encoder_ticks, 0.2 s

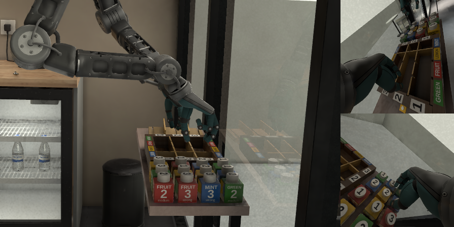R joints -31 22 3 119 22 -50 -3, 357 -303 166, 0 0 -100, 99 17 0, 42, tips 15 18 124, 24 75 125, 6 76 125, -10 40 66. L joints 13 45 -67 104 15 -31 21, 342 93 100, 3 -3 -100, -66 75 -5, 20, tips 15 -29 125, 24 -64 125, 7 -64 126, -10 -40 66. Torso joints 610. Base. Camera 115 -1829 582, 10 97 -22, 99 -10 4
1691,2295,2087,3398,2302,1483,2014,42,15,18,124,24,75,125,6,76,125,-10,40,66,2193,2555,1282,3234,2223,1698,2288,20,15,-29,125,24,-64,125,7,-64,126,-10,-40,66,610,0,0,2048

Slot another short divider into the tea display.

1691,2295,2087,3399,2301,1482,2014,42,15,19,125,24,75,125,6,75,125,-10,40,66,2100,2598,1369,3267,2138,1690,2400,20,15,-29,125,23,-64,125,7,-65,125,-10,-40,66,610,0,0,2048
